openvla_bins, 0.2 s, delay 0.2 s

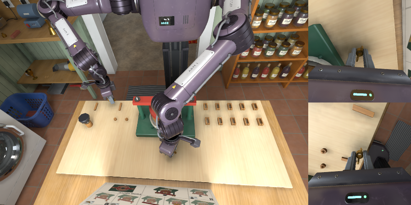R -228 -15 903, 11 60 79, -31 -73 60, 19. L 76 198 695, 11 60 79, -49 73 -48, 19. Base. Camera 728, -11 -60 -79

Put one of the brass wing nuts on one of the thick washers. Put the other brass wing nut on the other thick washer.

141 123 103 119 78 63 0 138 86 113 120 88 77 1 128 128 128
